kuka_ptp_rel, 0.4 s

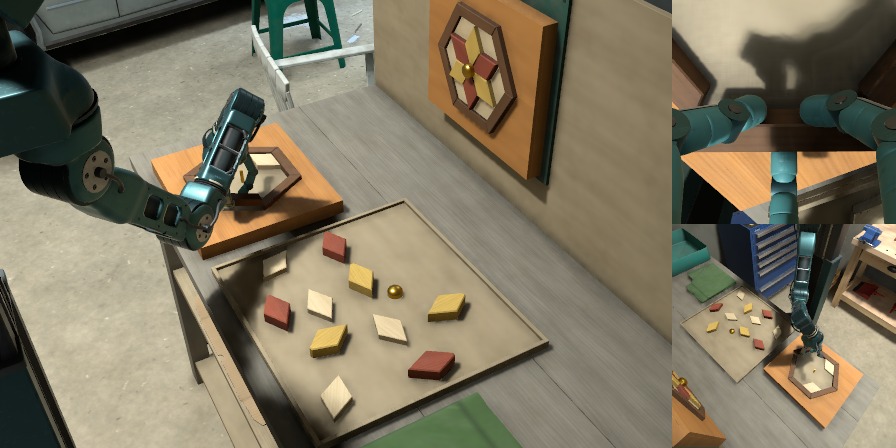R joints -39 33 88 42 -109 117, 401 344 70, -1 -1 -100, 51 -86 0, 28, tips 0 -21 151, 18 10 151, -22 13 152. Torso joints 647. Base. Camera 43 -1060 1098, 31 72 -62, 90 -43 -6

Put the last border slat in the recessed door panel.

PTP_REL {A1 -0.47, A2 0.57, A3 -2.26, A4 -1.10, A5 0.65, A6 0.10}
GRIP(13.9)
